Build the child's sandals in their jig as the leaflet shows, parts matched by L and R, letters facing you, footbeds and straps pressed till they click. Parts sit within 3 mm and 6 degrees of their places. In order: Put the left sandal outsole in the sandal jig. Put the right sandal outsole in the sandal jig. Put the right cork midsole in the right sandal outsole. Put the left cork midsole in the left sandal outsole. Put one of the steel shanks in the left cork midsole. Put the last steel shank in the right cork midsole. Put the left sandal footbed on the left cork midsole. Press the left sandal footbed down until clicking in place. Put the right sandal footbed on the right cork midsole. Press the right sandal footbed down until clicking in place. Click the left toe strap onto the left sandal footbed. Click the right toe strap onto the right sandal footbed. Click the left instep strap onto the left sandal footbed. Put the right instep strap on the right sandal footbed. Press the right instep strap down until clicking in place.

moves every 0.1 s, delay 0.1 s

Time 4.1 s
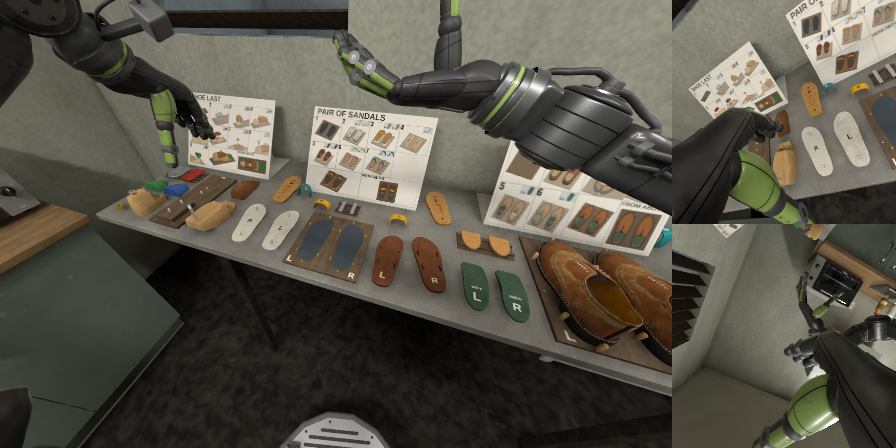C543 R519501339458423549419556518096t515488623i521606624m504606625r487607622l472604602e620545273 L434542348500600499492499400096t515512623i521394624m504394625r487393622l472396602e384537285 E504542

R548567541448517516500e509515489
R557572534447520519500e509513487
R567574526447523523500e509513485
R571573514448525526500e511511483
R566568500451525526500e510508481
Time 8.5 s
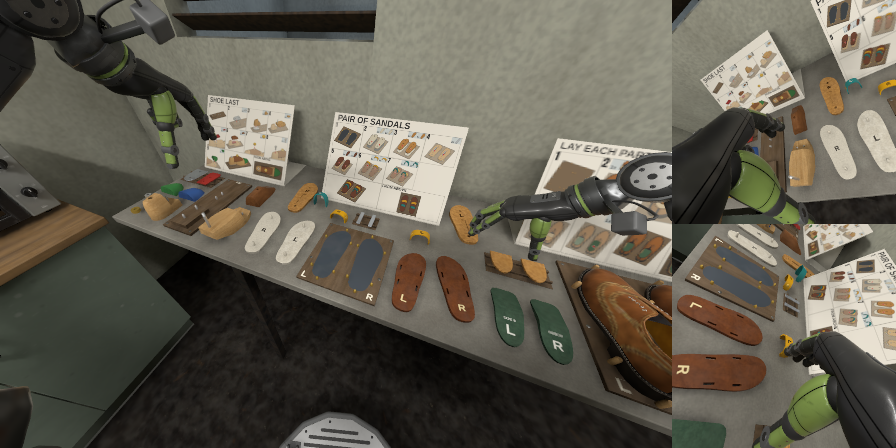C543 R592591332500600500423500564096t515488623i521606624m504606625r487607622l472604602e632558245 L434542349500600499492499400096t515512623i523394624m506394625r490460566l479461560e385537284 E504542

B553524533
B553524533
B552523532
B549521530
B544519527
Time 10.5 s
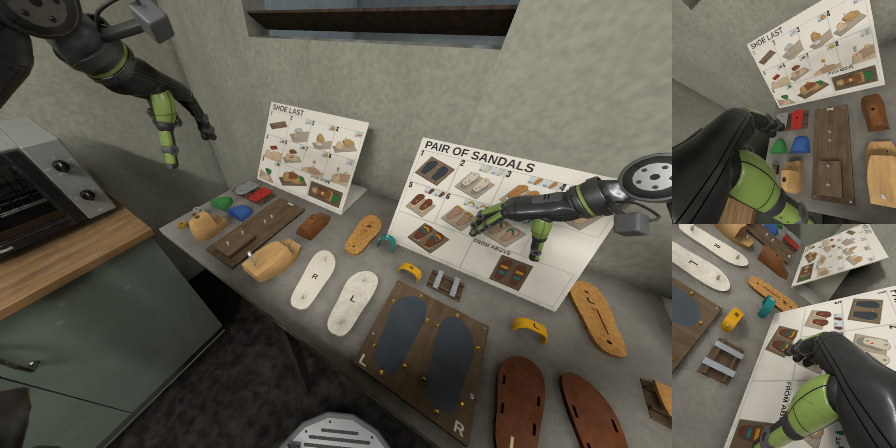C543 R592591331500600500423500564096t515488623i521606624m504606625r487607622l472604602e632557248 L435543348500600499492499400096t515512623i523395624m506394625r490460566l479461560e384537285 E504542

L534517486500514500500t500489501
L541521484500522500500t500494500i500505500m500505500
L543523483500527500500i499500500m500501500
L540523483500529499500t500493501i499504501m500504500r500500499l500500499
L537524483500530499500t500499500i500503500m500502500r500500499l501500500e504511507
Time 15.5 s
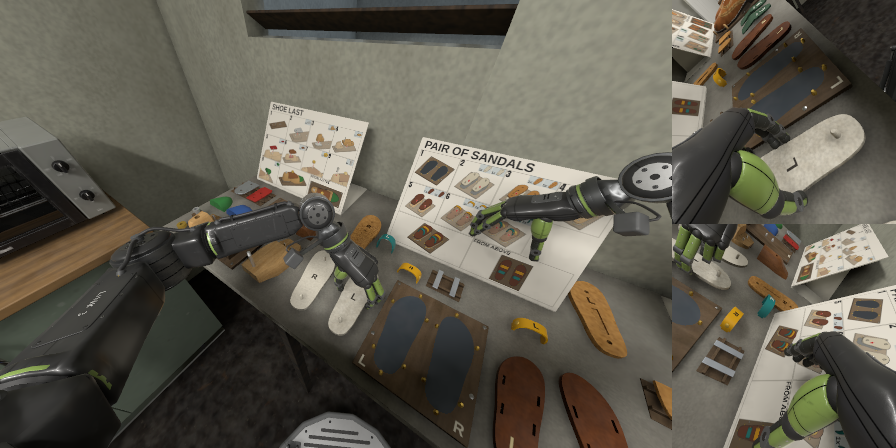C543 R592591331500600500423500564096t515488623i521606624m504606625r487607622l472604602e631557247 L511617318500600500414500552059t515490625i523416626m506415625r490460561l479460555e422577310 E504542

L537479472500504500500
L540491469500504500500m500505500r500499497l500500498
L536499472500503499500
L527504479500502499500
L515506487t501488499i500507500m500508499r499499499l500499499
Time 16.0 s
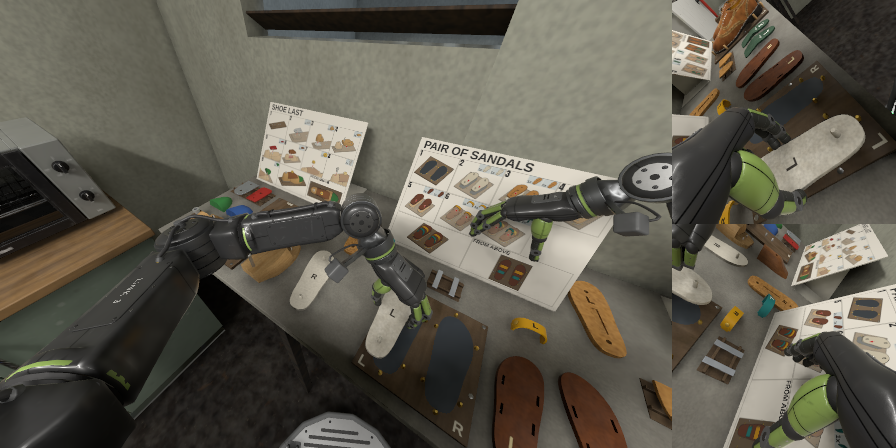C543 R592592331500600500423500564096t515488623i521606624m504606625r487607622l472604602e631557248 L531611304500600500418500557057t515488624i524417626m506416625r490459557l479460552e438574314 E504542

L507505493
hold
Lr500498499l500499499
L499499499
hold
L499500499
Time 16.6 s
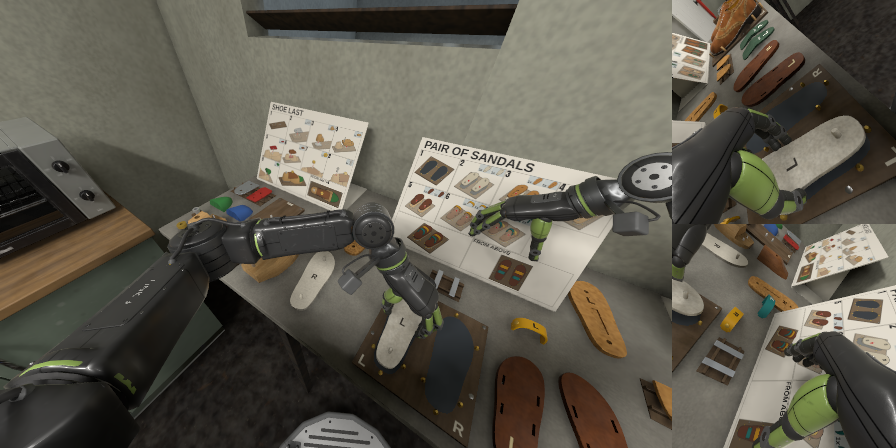C543 R592591331500600500423500564096t515488623i521606624m504606625r487607622l472604602e631557248 L534613301500600500418500557054t515487624i524419626m506418625r490457556l478458551e443575314 E504542

L499507498
L499513497500499500500
L499512497
L499507498
L499504499
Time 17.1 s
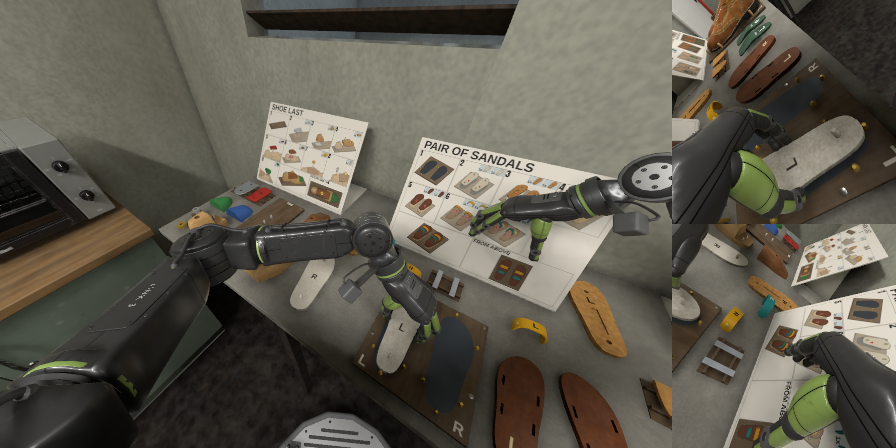C543 R592591331500600500423500564096t515488623i521606624m504606625r487607622l472604602e631557248 L535618301500600500417500556053t515487624i524419626m506418625r490457556l478458551e442578313 E504542

L499503500t500492499i499503499m500504499
Lt500497500i500501500m500501500
L499501499t500501500i500499500m500499500
Lt500504500i500497500m500496500
Lt500505500i500494500m500494500
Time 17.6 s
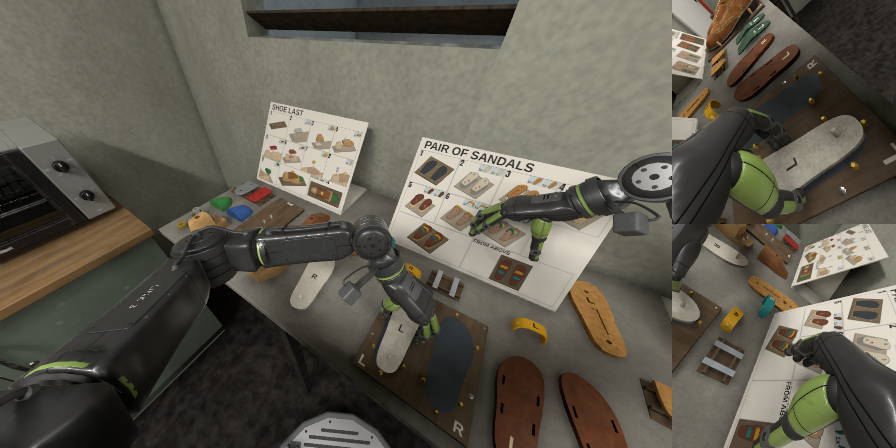C543 R592591331500600500423500564096t515488623i521606624m504606625r487607622l472604602e631557248 L535619301500600500417500556054t515488624i524419626m506418625r490457556l478458551e442579313 E504542

Lt500511500i500488500m500489500r500502504l500502504
Lt500511500i500488500m500489500r500501504l500501503
Li500491499m500490500r500502507l501502506
L499499499t500501500i500499500r500500504l501500503
L499492499i500503500r500500503l500500503e501493502
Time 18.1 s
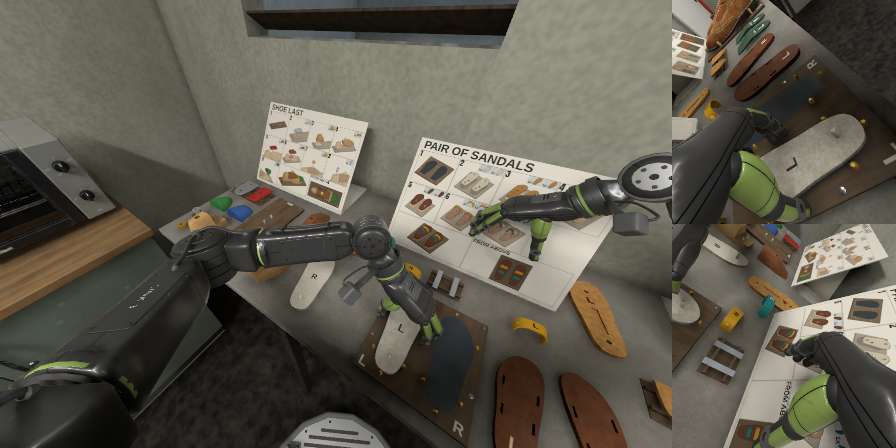C543 R592591331500600500423500564096t515488623i521606624m504606625r487607622l472604602e631557248 L535619301500600500417500556079t515500624i524405625m506406625r490459562l478460556e442579313 E504542

L496485500t500501500i500501500m500495500r500500502l500500502e499490503
L483483510500498500500i500499500m500501500r500500502e486490502
L469486520500497500500m500503500
L463490524500497500500r500500502l500500501
L461494525500496500500r500501501
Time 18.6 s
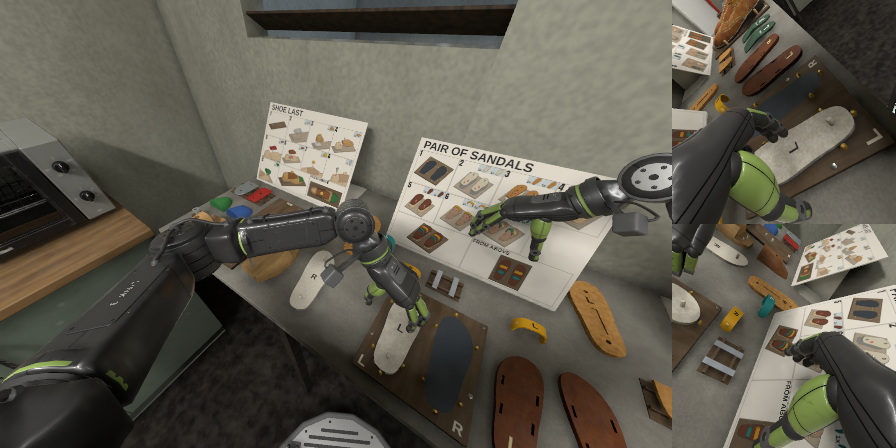C543 R592592331500600500423500564096t515488623i521606624m504606625r487607622l472604602e631557248 L526613307500600500416500554081t515501624i524406625m506404625r490459565l478460558e435575314 E504542

L461496525500495500500m500501500r500501501
L462496525500495500500
L462497525500495500500l501501501
L462498525500495500500e473495491
L461500526500495501500
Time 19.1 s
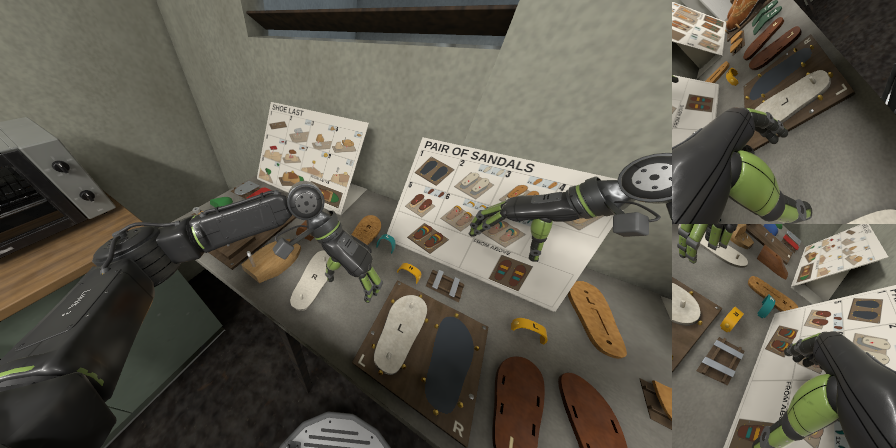C543 R592592331500600500423500564096t515488623i521606624m504606625r487607622l472604602e631557248 L505611321501600500411501546080t515501624i524406625m506405625r490460566l479461559e418574309 E504542

L462499525500496501500
L468499521
L474499516501499500500
L483499510
L491499505
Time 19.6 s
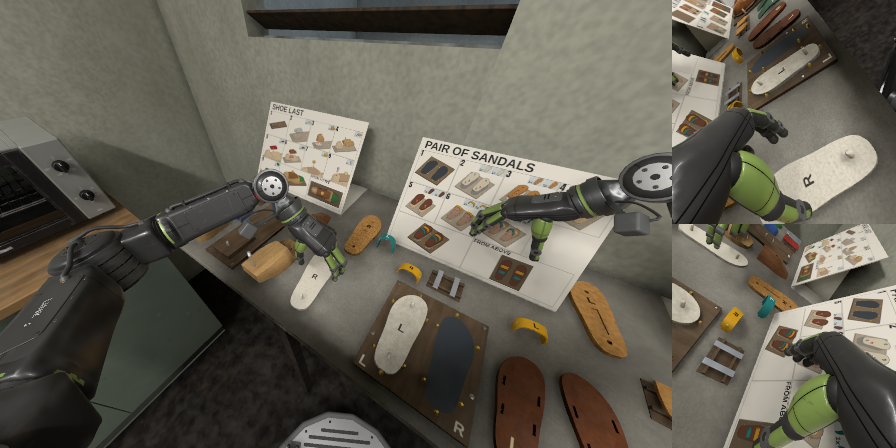C543 R592591331500600500423500564096t515488623i521606624m504606625r487607622l472604602e632557247 L488611333500600500409500541080t515501624i524406625m506405625r490460566l479461560e407573305 E504542

L496499502
R499499499 L498499500
hold
hold
L499509499
L499519499
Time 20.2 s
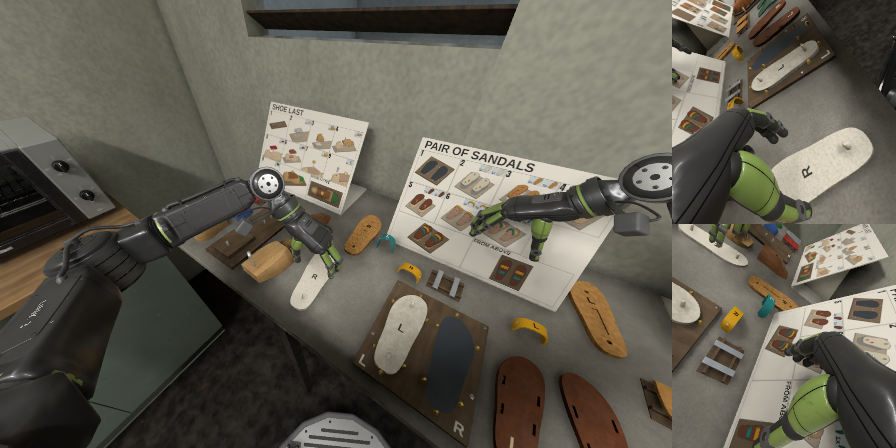C543 R592591331500600500423500564096t515488623i521606624m504606625r487607622l472604602e631557247 L487611334500600500409500541080t515501624i524406625m506405625r490460566l479461560e406572304 E504542

L499521499500499500500
L499517499
L498512499500500500500
L499507499t500494500i500506500m500506500e500500500
Lt500488500i500512500m500512500
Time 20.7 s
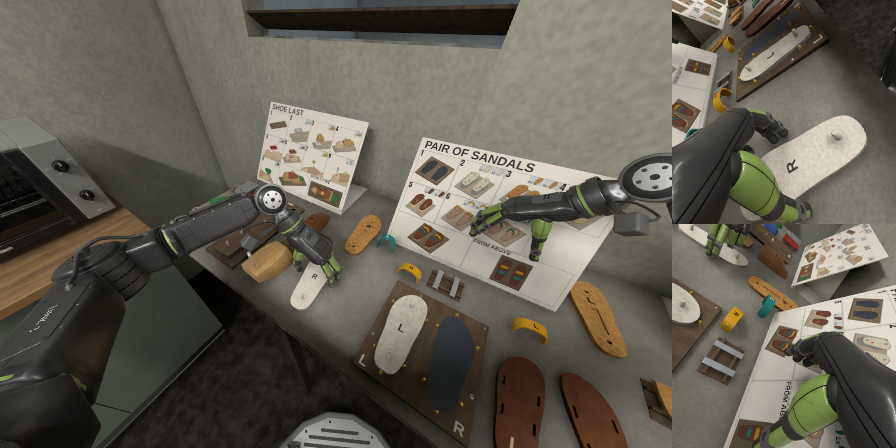C543 R592591331500600500423500564096t515488623i521606624m504606625r487607622l472604602e631557247 L486621334500600500409500541080t515501624i524406625m506406625r490460566l479461560e406577303 E504542

Lt500488500i500512500m500513501
Lt500494500i500510500m500512500
Lt500497500i500499500m500501500l500500499
Lt500492500i499500500m500501499r500500497l500499498
Lt500487500i499501500m500502500l501500497
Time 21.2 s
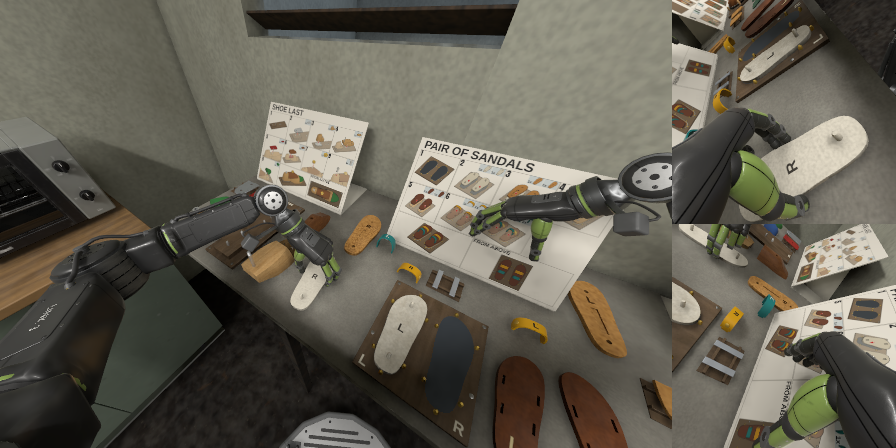C543 R592591331500600500423500564096t515488623i521606624m504606625r487607622l472604602e631557248 L487621334501600500409501541064t515494624i524416626m506414625r490460566l479461559e406576303 E504542

L498499499t500489500i499503500m500503500r500500497l501500497
L499494499t501488500i500507500m500507500r500500497l501499497
L502487497t501490499r500500497l501500497
L514478489500501500500r500500497l500500498
L527472480500502500500t500489499m500506499r500500497l500500498
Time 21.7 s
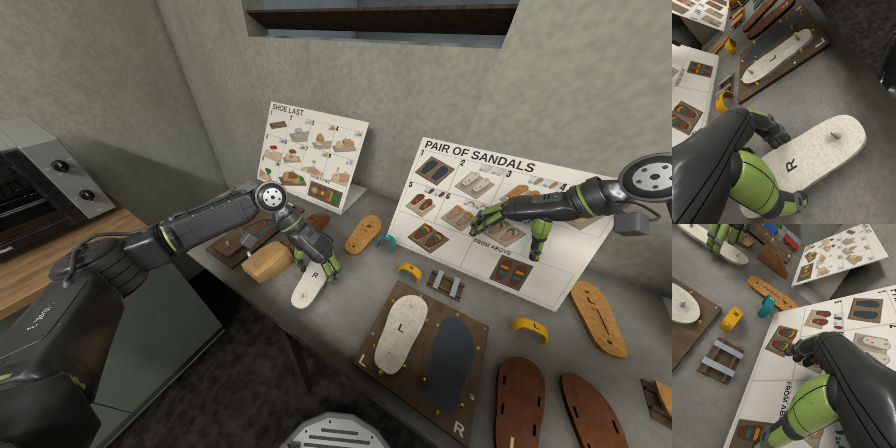C543 R592591331500600500423500564096t515488623i521606624m504606625r487607622l472604602e632557247 L488618333500600500409500541059t515490625i524416626m506415625r490460561l479461555e406575303 E504542

L536476474500502500500
L539483472500503500500t500488499i499507499m500507499r500499498l500499498
L541488470500504500500e527495513
L541491470500504499500e531495513
L541494470500504499500r499499499l500499499
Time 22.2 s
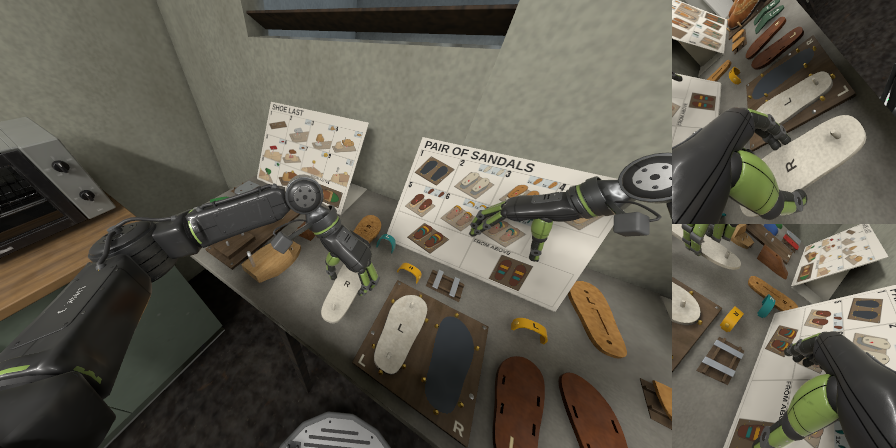C543 R592592331500600500423500564096t515488623i521606624m504606625r487607622l472604602e631557247 L509608319499600500411499546056t515488624i523419625m507417625r491459558l479460552e417572310 E504542

L541496470500504500500
L541497470500504500500
L541499470500504499500i500505500r500499499l500499499
L541501470500503499500
L541503470500503499500t501488499i500507500m499507499r500499499e541498502
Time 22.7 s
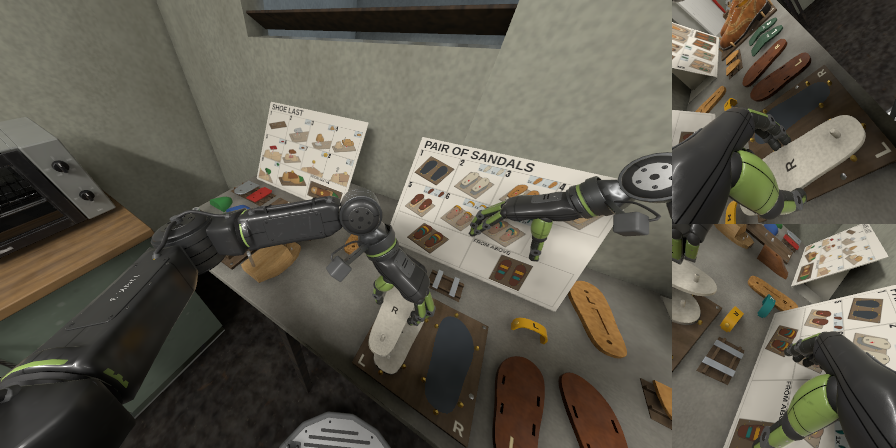C543 R592591331500600500423500564096t515488623i521606624m504606625r487607622l472604602e631557248 L532607303499600500415500553054t515487624i524419625m507418625r490458557l478458551e438572315 E504542

L541505470500503499500
L540507471500503499500
L533510476e535495496
L524511482e525492497
L513509489e516497497
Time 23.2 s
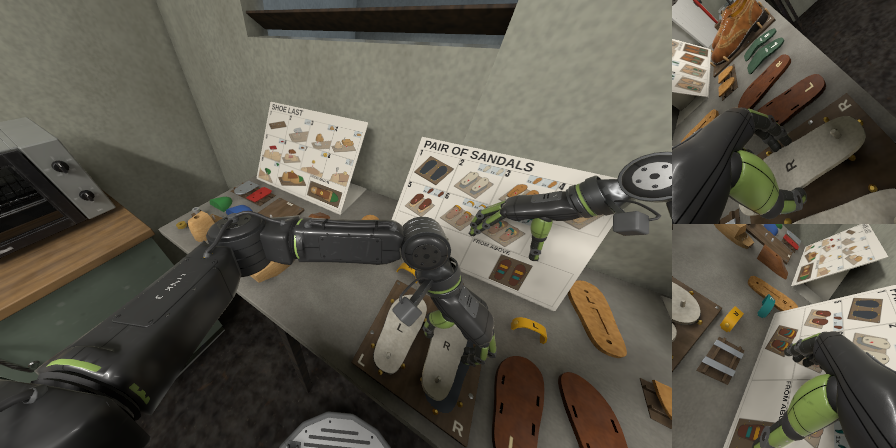C543 R592591331500600500423500564096t515488623i521606624m504606625r487607622l472604602e631557248 L553611289499600500417500556052t515487624i524421626m506419625r490458556l478458551e459571314 E504542

L505506494
L501502498
hold
L499499499
hold
hold
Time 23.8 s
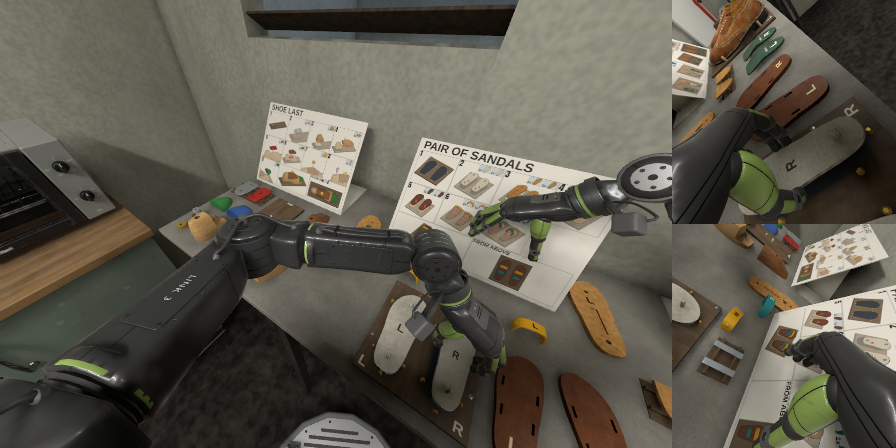C543 R591592331500600500423500564096t515488623i521606624m504606625r487607622l472604602e631557248 L556614286500600499417500556051t515486624i524421626m506419625r490458556l478458551e464570313 E504542

L498503499500501499500
L497508500499501499500
L497508500
L498505500
L499504499
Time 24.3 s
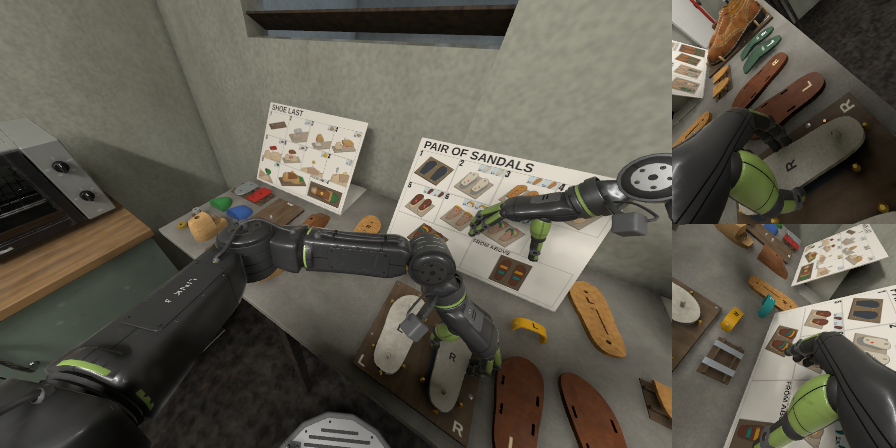C543 R592592331500600500423500564096t515488623i521606624m504606625r487607622l472604602e631557248 L556618287501600498418502557051t515486624i524421626m506419625r490458556l478458551e463573313 E504542

L499503499t500492499i500504499m500504499r500499500
L499501499t500497500i500501500m500501500r500499500
Lt500501500i500499500m500499500r500501500
L499500499t500503500i500497500m500497500r500501500
Lt500505500i500495500m500495500
Lt500511500i500488500m500488500r500501504l500502504
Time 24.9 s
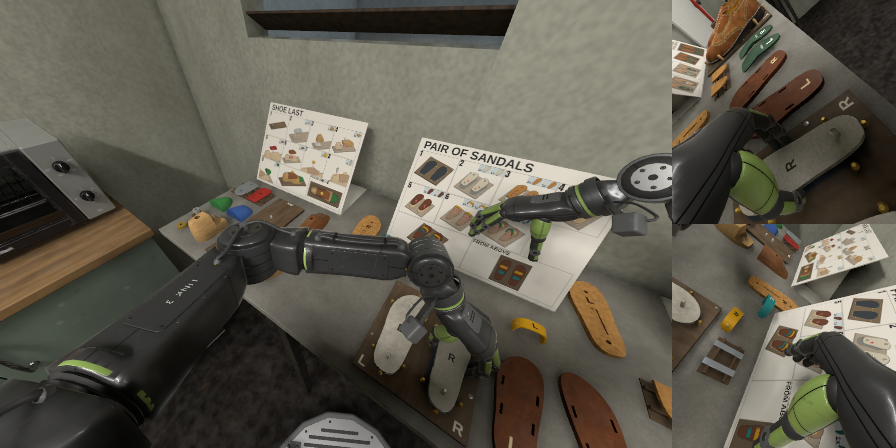C543 R592592331500600500423500564096t515488623i521606624m504606625r487607622l472604602e631557248 L556619287501600499418502557056t515489624i524419625m506417625r490458556l478458551e463574313 E504542

Lt500512500i500490500m500492500l500501503
Lt500510500i500494500r500501507l501502506
Lt500503500i500499500l500500503
Rr500499500 Lt500498500r500500504l500500503
Ri501500500m501500500r500480501l501492504 Lr500500502l500500502
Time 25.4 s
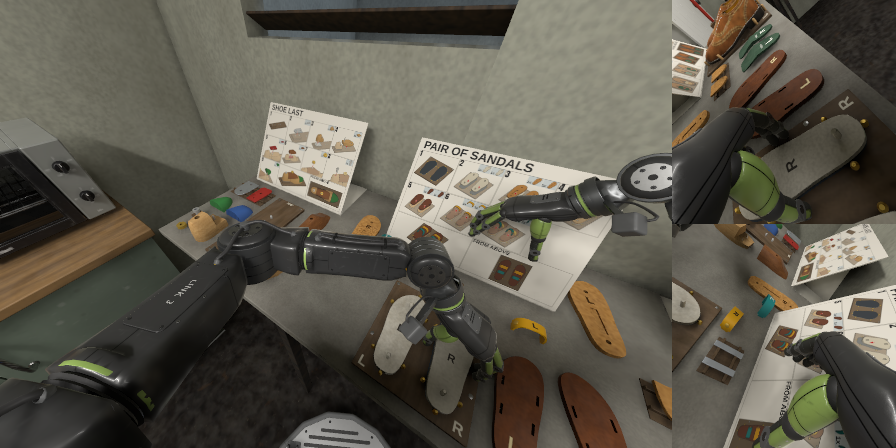C543 R592592331500600500423500564096t515488623i521606624m504606625r487607622l472604602e631557248 L556619287501600499418501557077t515501624i524408626m506408625r490459563l478460556e463574313 E504542

Ri502500500r501448487l503463506 Lr500500502
Ri502500500m502500500r502437457l507439486
Rr502458447l506446460 Ll501500501
Rr502486461l505473456
Rr501499487l501496474
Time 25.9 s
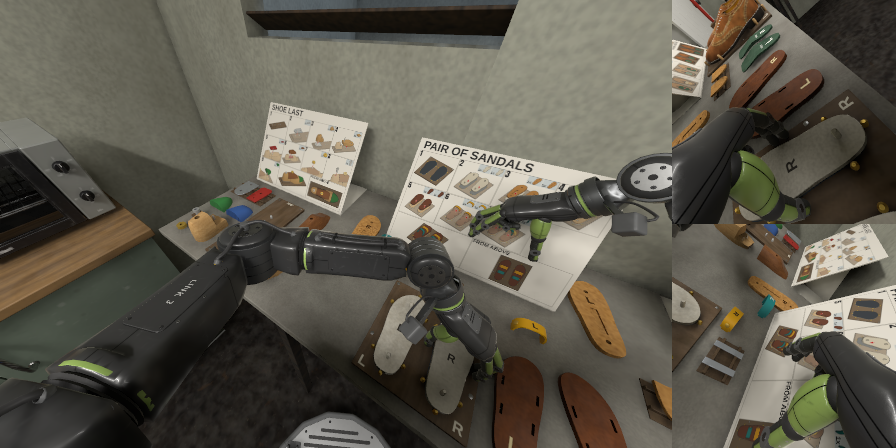C543 R591592331500600500423500564096t515488623i523606624m506606625r489540576l479539579e631557248 L556619287501600499418502557075t515498624i524408626m506408625r490459566l479460558e463574313 E504542

Rr500500498l500500491 Ll500501501
R497499500t500505501i501493501m500494500r500500497l500501494 L498498499
R488500506t500510501i501492501m500490500 L498492499
R477502514500499500500t500508501i500493501m500495500 L496484500
R466504522t500505500i500497500m500495500 L481476501500497500500
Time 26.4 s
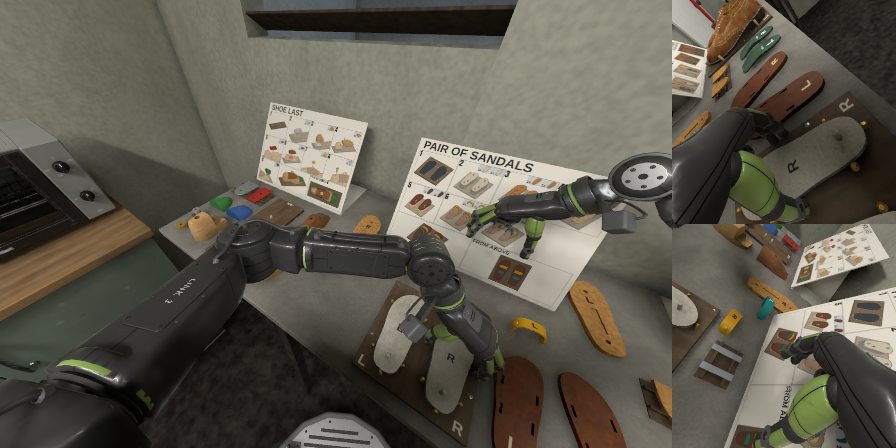C543 R588592334500600500423500564089t515495624i524598625m506599625r490540567l479539560e630558250 L555617287501600499418501557075t515498624i524408626m506408625r490459566l479461560e462573313 E504542

R459505527500498500500t500509501i500495500m500496500r500500499 L464473502500494500500
R455506528t500501500i500499500m500497500 L453475502500492500500
R456506528501498500500 L450480502499490500500e452487504
R458507527501497500500 L450484502499489500500
R458508527500497500500e474503536 L451485502500489500500
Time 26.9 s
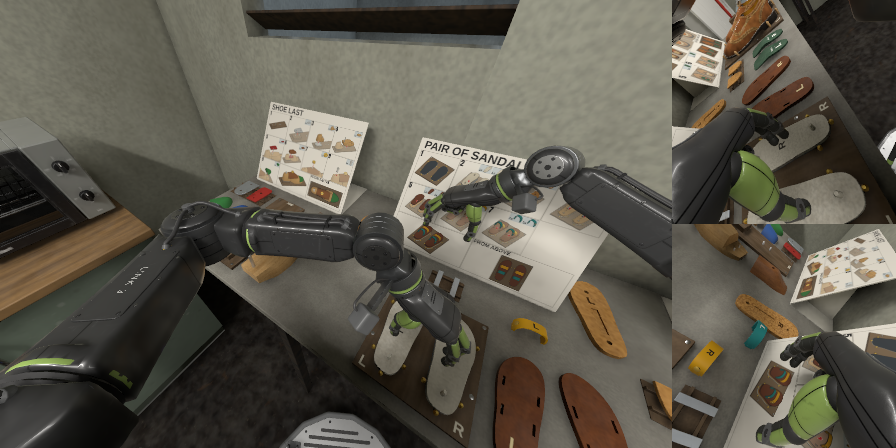C543 R567596349500600500421500561081t515499624i524596626m506595625r490540566l479539559e622561269 L535605288502600499410502544075t515498624i524408626m506408625r490459566l479461560e443566316 E504542

R458509527500497500500e471503535 L451486502500490501500
R458508527501497500500e469503533 L451488503500491501500
R458509527501498500500 L457490502500494501500
R458510527501498500500 L466493501499497501500
R458512527501498500500 L478495501
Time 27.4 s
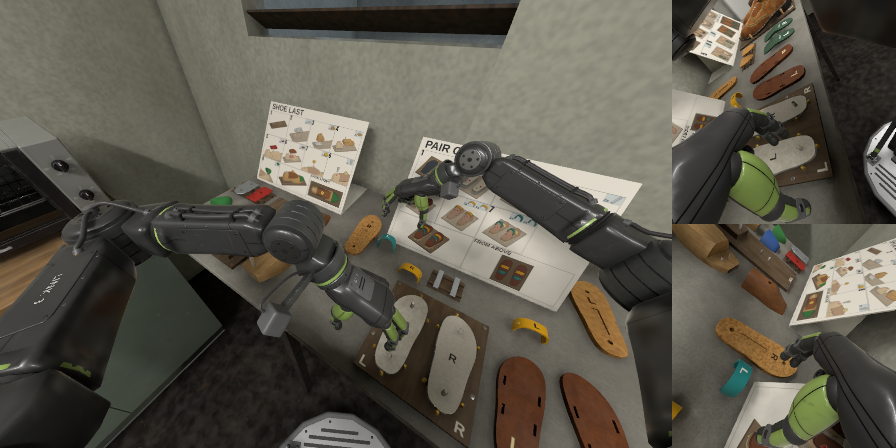C543 R544601365500600499418500557082t515498624i524596626m506595625r490540566l479539559e606563288 L510598290501600500405501530075t515498624i524408626m506408625r490459566l479461560e416562311 E504542

R461514526501498500500 L488497500
R468515522 L496499499500500500500
R476514516
R485509509
R493505503
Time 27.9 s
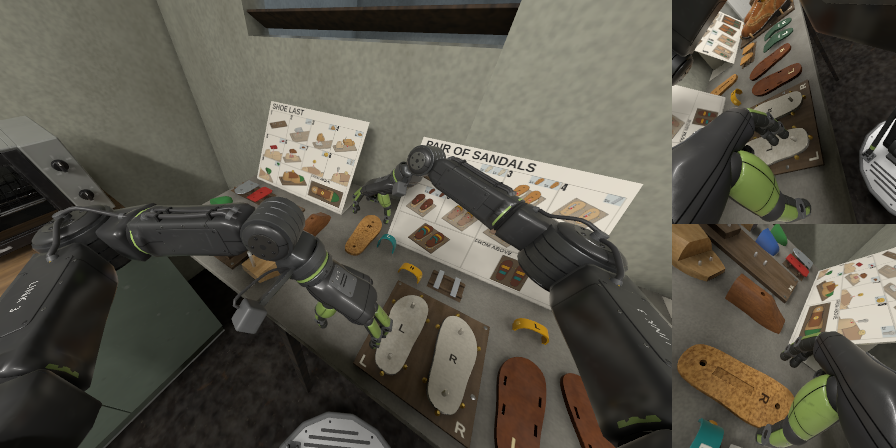C543 R527610377500600500416500555082t515498624i524596626m506595625r490540566l479539559e586566300 L505597290501600499404502529075t515498624i524408626m506408625r490459566l479461560e409562307 E504542

R498502500
L500499499
hold
R500499499
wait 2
L501499499
hold
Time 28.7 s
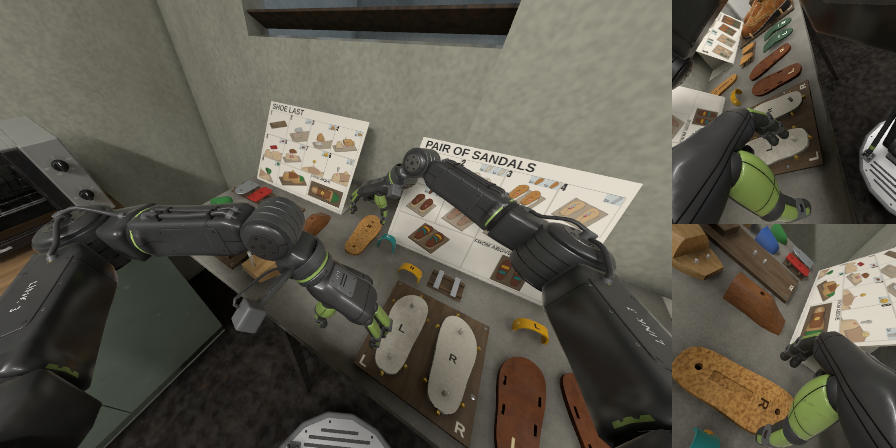C543 R526611378500600500416500555082t515498624i524596626m506595625r490540566l479539559e583566301 L505597290501600499404502529075t515498624i524408626m506408625r490459566l479461560e409562307 E504542

L501499499
hold
hold
R504507495
R506516492
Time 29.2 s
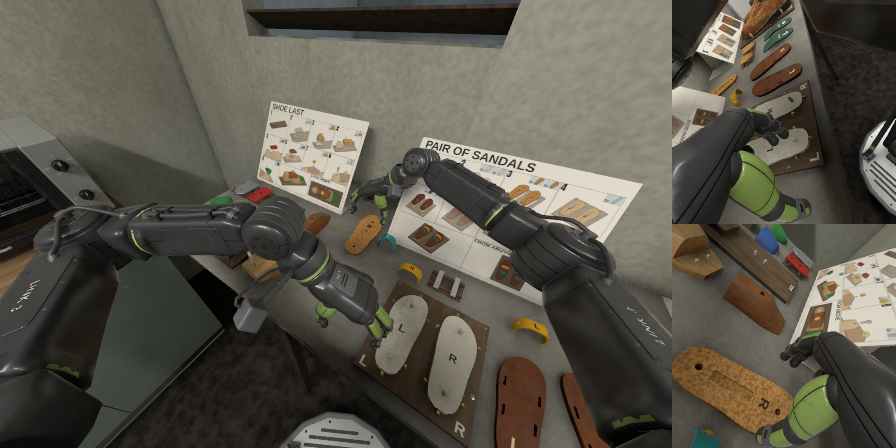C543 R526611378500600500416500555082t515498624i524596626m506595625r490540566l479539559e583566301 L506597291501600499404502529075t515498624i524408626m506408625r490459566l479461560e409562308 E504542

R505522494e504509497
R502521498
R501516499
R499509499t500506500i500495500m500494500
Rt500512500i500489500m500488500
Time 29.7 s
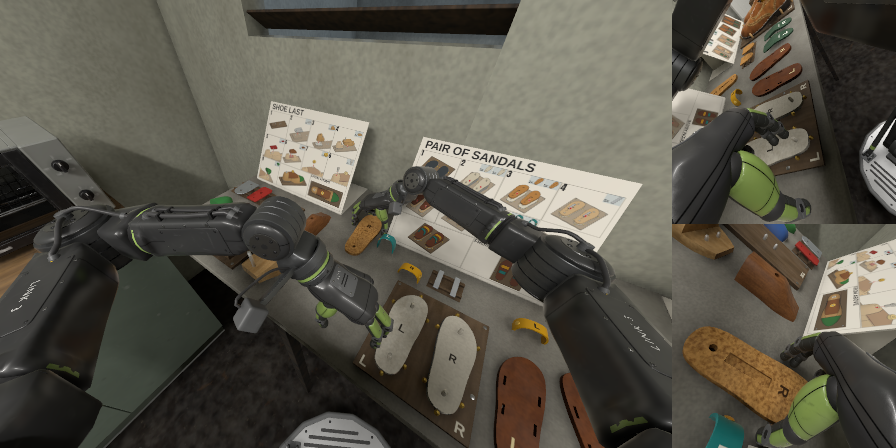C543 R528622376500600500416500555082t515498624i524596626m506595625r490540566l479539559e585571299 L506597291501600499404502529075t515498624i524408626m506408625r490459566l479461560e409562308 E504542

Ri500489500
Rt500505500i500499500m500498500
Rt500508500i499500500m500498499r500501498l500500498
Rt500512500i499498500m500496499r500500497
Rr500500497l501500497
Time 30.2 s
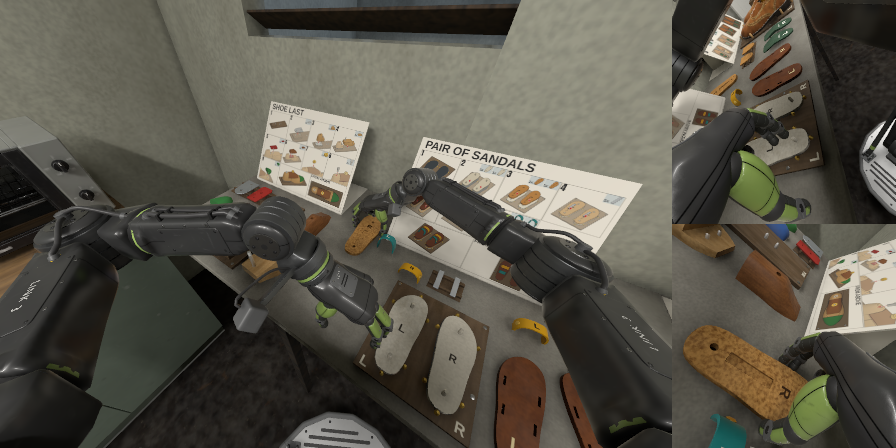C543 R527622376500600500416500555068t515506624i523589626m506589625r490540565l479539558e585572299 L506597290501600499404502529075t515498624i524408626m506408625r490459566l479461560e409562308 E504542

R500497499t500512500i500494500m500492500r500500497 L498498499
R500492499r500500497l501501498 L490494501500498500500
R500485498i500494500r500500497l501501498 L480489504500495500500
R499470494500499500500m500492499r500500497l500500498 L469487506500491500500
R498455490500498500500l500500498 L460487507500487501500
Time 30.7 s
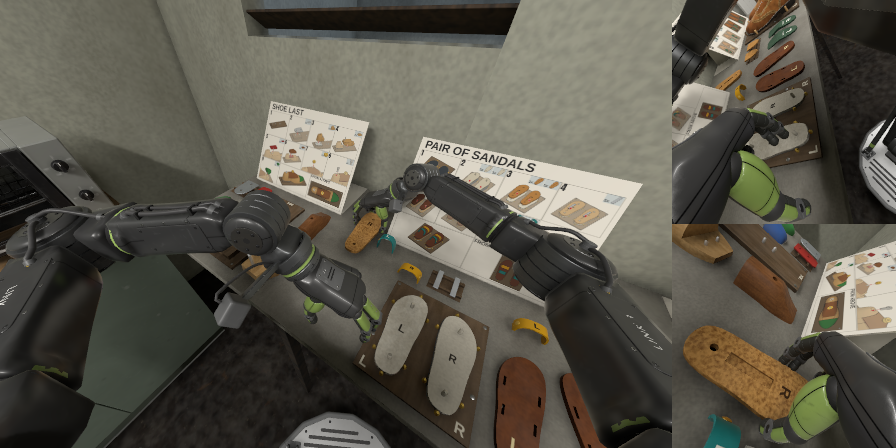C543 R527618376500600500416500554066t515506624i524588625m506588626r490540560l479540555e586570299 L499594292501600499403502524075t515498624i524408626m506408625r490459566l479461560e404561305 E504542

R498450483500498500500r500501497l500500498 L457489508500485501500e457491464
R498453477500498500500 L458490509500485500500e458491459
R498458471500497500500l500501498e516481494 L459491509500485500500
R497464465500497500500e518481492 L459492509500486501500
R496471459499497500500r499501499 L465493508500491501500
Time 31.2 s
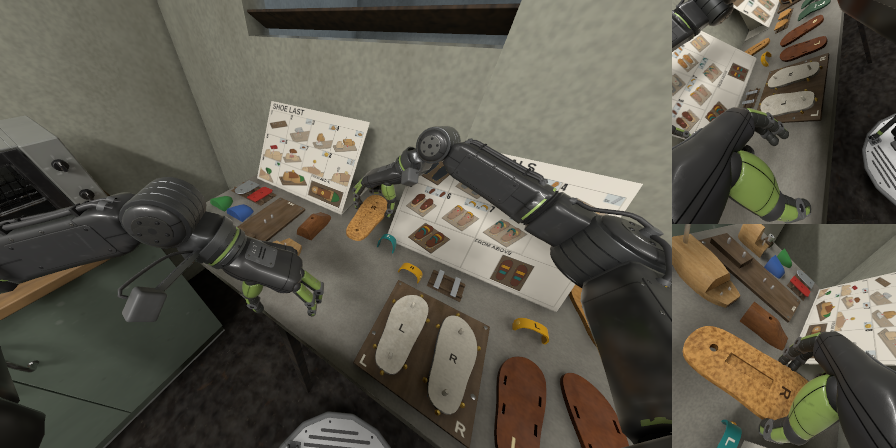C543 R526593365500600501414500551066t515506624i524588625m506588625r491541557l479541552e594560298 L476589298502600499400502496075t515498624i524408626m506408625r490459566l479461560e382556284 E504542

R496479455499497500500 L472495506500495501500
R495488452499497500500 L482497504500497501500
R495497450499497500500r500502499l500501500 L491498502
R496508452 L497499500
R496517456500498501500
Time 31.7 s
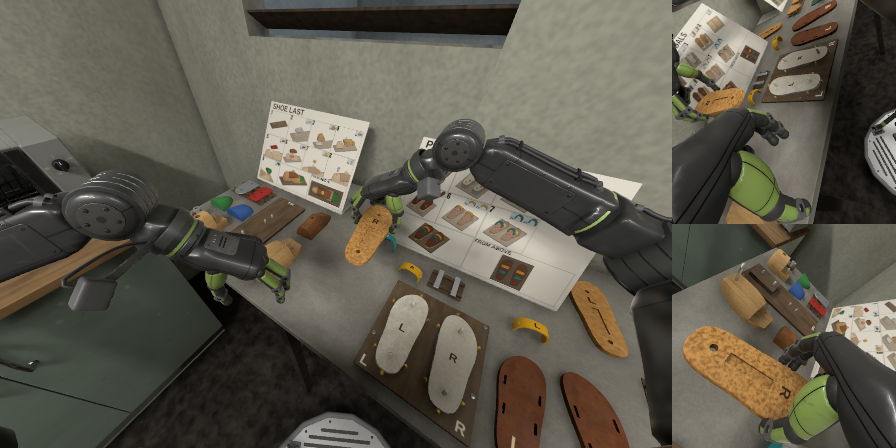C543 R523586340501600500411500546066t515506624i524587625m506588625r490543556l478542551e605556291 L464587301501600500401501488075t515498624i524408626m506408625r490459566l479461560e373555270 E504542

R497523466e511508489
R498523478499499500500
R499517488
R499510495
R500504498
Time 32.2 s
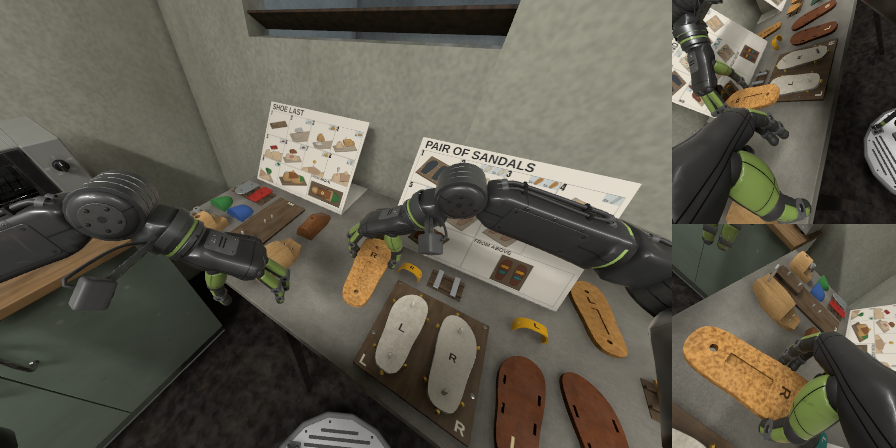C543 R521597327500600500411500545066t515506624i524587625m506588625r490543556l478542551e610561285 L464587301501600500401501488075t515498624i524408626m506408625r490459566l479461560e373555270 E504542

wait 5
R501499499
hold
hold
B500499499
B498493490
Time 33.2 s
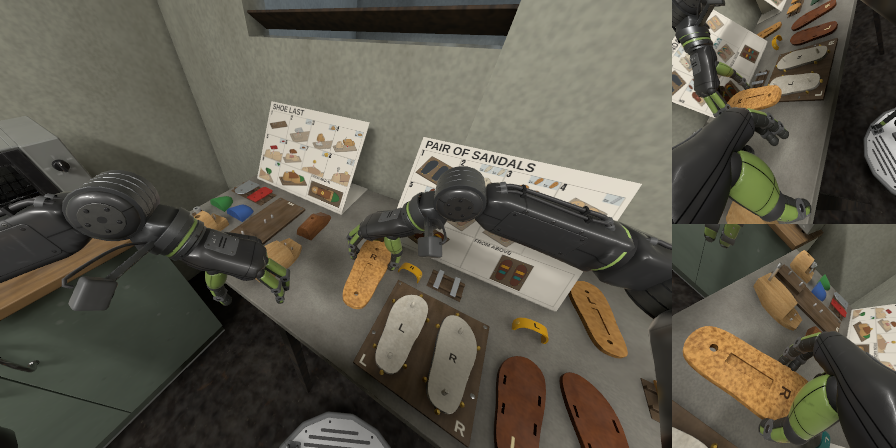C543 R521598327500600500411500545066t515506624i524587625m506588625r490543556l478542551e611561285 L464587301501600500401501488075t515498624i524408626m506408625r490459566l479461560e373555270 E504542

B494483473
B489472455
B486465444
B485462441
B487465446
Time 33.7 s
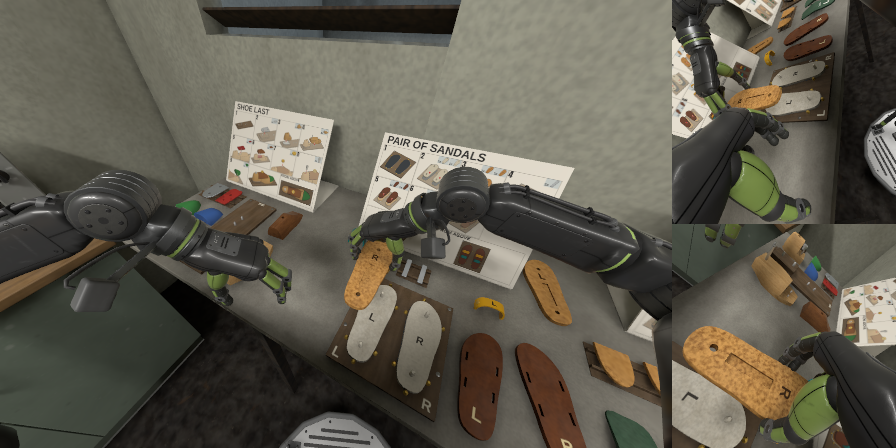C543 R523598326500600500411501545066t515506624i524587625m506588625r490543556l478542551e613561283 L465587300501600499401501488075t515498624i524408626m506408625r490459566l479461560e375555270 E504542

B490473459
B494485476
hold
hold
hold
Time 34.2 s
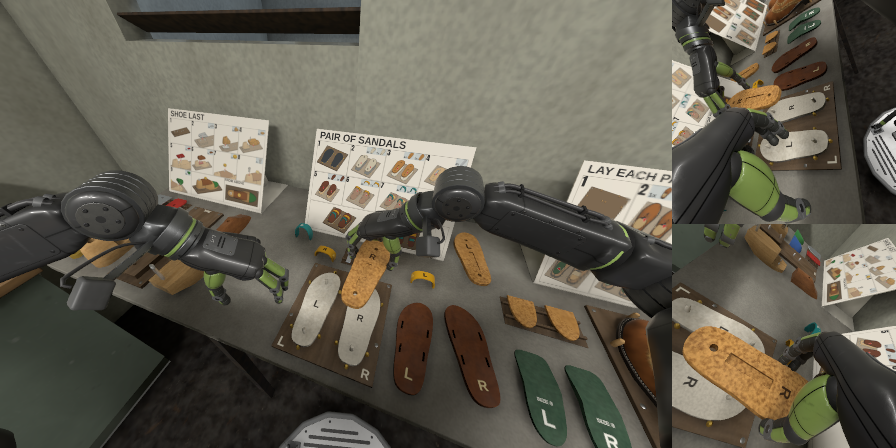C543 R520598327500600500411500545066t515506624i524587625m506588625r490543556l478542551e608561286 L463587301500600500401500488075t515498624i524408626m506408625r490459566l479461560e371555270 E504542

hold
hold
hold
hold
hold
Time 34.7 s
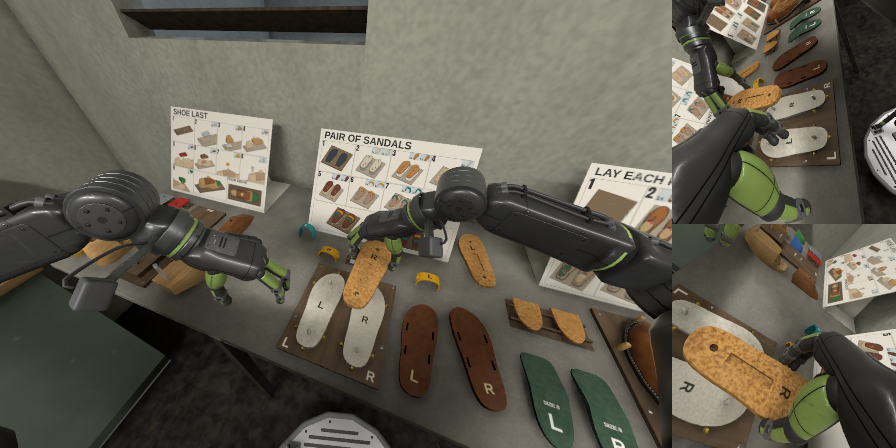C543 R522598326500600500411500545066t515506624i524587625m506588625r490543556l478542551e611561285 L464587300501600500401500488075t515498624i524408626m506408625r490459566l479461560e373555270 E504542

hold
R498504490500499500500
R498509480500497500500
R497515473500495500500
R496519470500494500500
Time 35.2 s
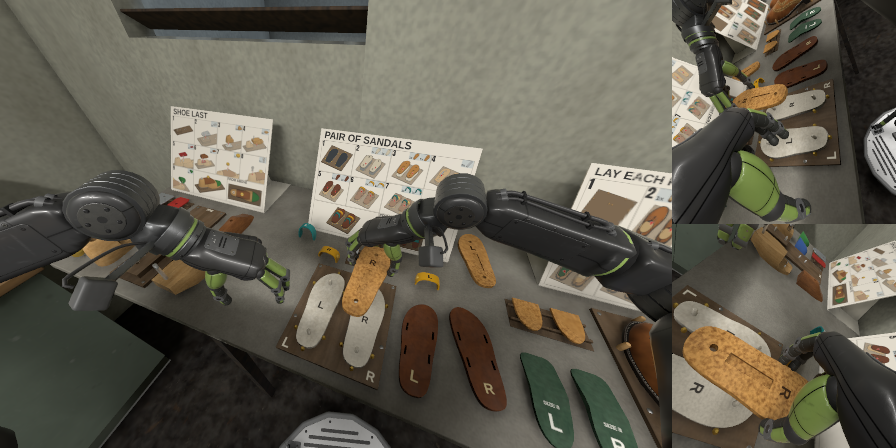C543 R521600322500600500410500543066t515506624i524587625m506588625r490543556l478542551e612562284 L464587301501600499401501488075t515498624i524408626m506408625r490459566l479461560e373555270 E504542

R496520474500494500500
R497518482500496500500
R499513490500498500500
R500507495
hold
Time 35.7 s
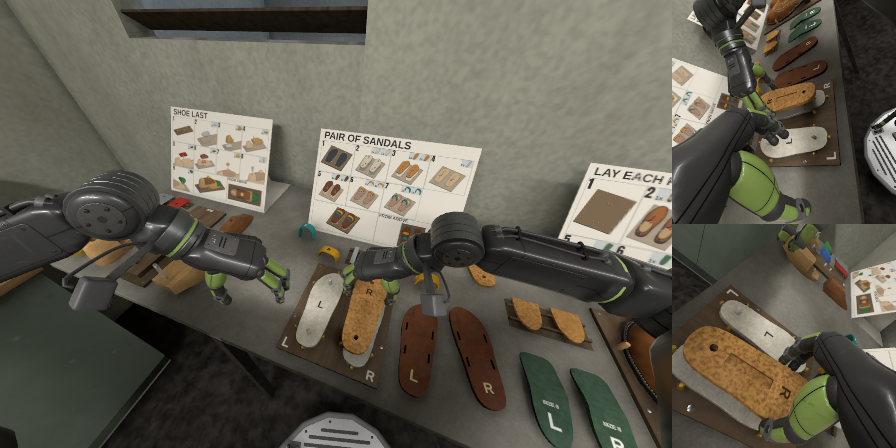C543 R519610311500600500406500535066t515506624i524587625m506588625r490543556l478542551e613568281 L464587301501600500401501488075t515498624i524408626m506408625r490459566l479461560e373555270 E504542

R501500499
hold
hold
R501505496
R501511493
R501511495
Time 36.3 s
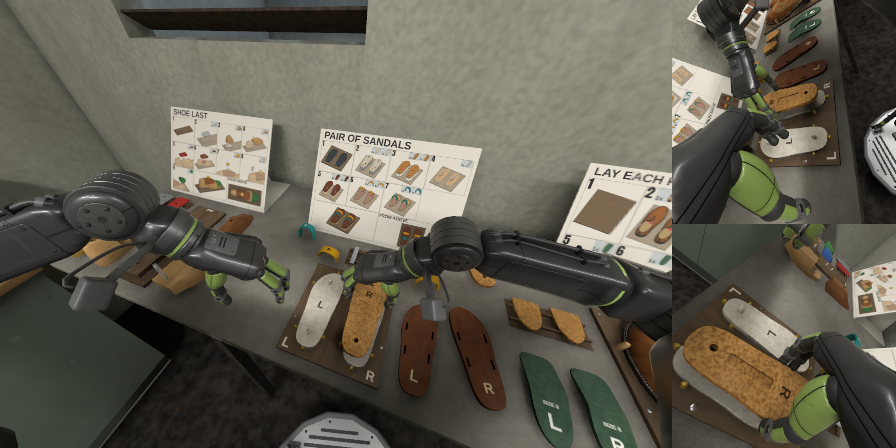C543 R519612311500600500406500535066t515506624i524587625m506588625r490543556l478542551e613569280 L464587301501600500401501488075t515498624i524408626m506408625r490459566l479461560e373555270 E504542

R500509498
R500507499
R500506499
R500505499
R500503499t500509500i500497500m500495500
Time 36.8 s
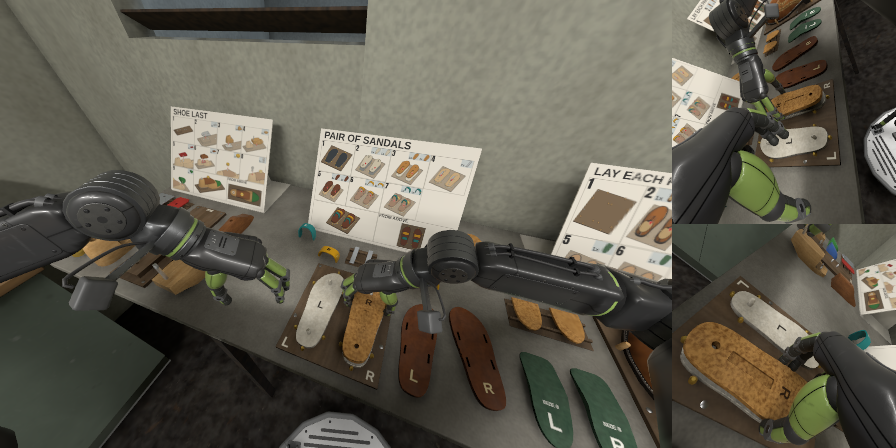C543 R519617309500600500406500535066t515506624i524587625m506588625r490543556l478542551e614571279 L464587301501600500401501488075t515498624i524408626m506408625r490459566l479461560e373555270 E504542

Rt500503500i500499500m500498500
R501500499t500499500i500501500m500501500
Rt500497500i500503500m500503500
Rt500495500i500505500m500505500
Rt500496500
Rm500502500r500499502l500499501
